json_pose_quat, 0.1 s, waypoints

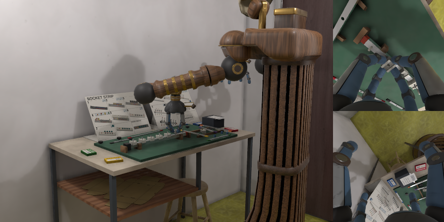R 450 -678 318, 0 0 -100, 0 100 0, 195, tips 0 -110 179, 109 0 179, 0 109 179, -109 0 179. L 516 75 79, 0 0 -100, -97 25 0, 26, tips 0 23 178, 21 1 177, 0 -23 178, -21 0 177. Base. Camera -612 1918 573, 53 -83 -17, -84 -54 0
{"right": {"position": [0.450, -0.678, 0.318], "rotation": [0.001, 0.000, -1.000, -0.001], "gripper": 0.195, "thumb": [0.000, -0.110, 0.179], "index": [0.109, 0.000, 0.179], "middle": [0.000, 0.109, 0.179], "ring": [-0.109, 0.000, 0.179]}, "left": {"position": [0.516, 0.075, 0.079], "rotation": [0.001, -0.611, 0.792, 0.001], "gripper": 0.026, "thumb": [0.000, 0.023, 0.178], "index": [0.021, 0.001, 0.177], "middle": [0.000, -0.023, 0.178], "ring": [-0.021, 0.000, 0.177]}, "base": [0.000, 0.000, 0.000]}

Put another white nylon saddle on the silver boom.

{"right": {"position": [0.450, -0.677, 0.318], "rotation": [0.000, 0.000, -1.000, -0.001]}, "left": {"position": [0.516, 0.075, 0.074], "rotation": [-0.001, -0.610, 0.793, 0.002], "gripper": 0.011, "thumb": [0.000, 0.011, 0.172], "index": [0.007, 0.000, 0.170], "middle": [0.002, -0.006, 0.169], "ring": [-0.011, -0.001, 0.172]}, "base": [0.000, -0.001, 0.000]}
